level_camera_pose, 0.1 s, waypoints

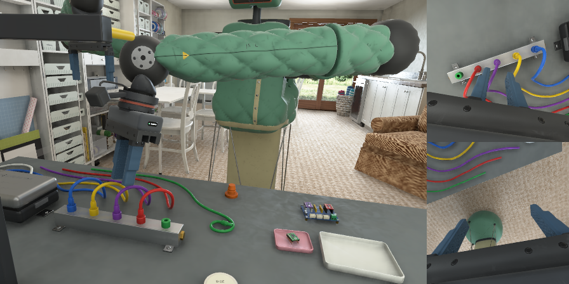R -348 57 810, 0 100 0, -94 0 33, 110. L -156 206 459, -18 97 -19, -72 0 69, 28. Camera 316, 1 28 96, 100 -4 0
R413514453500600500406500533110 L461552365482597481428500569028

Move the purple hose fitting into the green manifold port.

L460559363483597482427500568028
